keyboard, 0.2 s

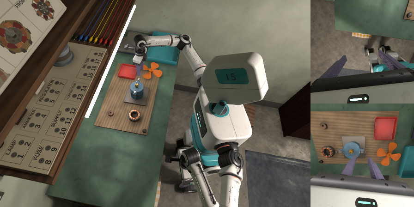R -44 1022 922, 0 100 1, 32 -1 95, 47. L 191 1023 240, 0 100 0, -9 0 100, 128. Base. Camera 2103, 5 84 54, 100 -6 0

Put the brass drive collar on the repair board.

R> a13 f13 s32 q4
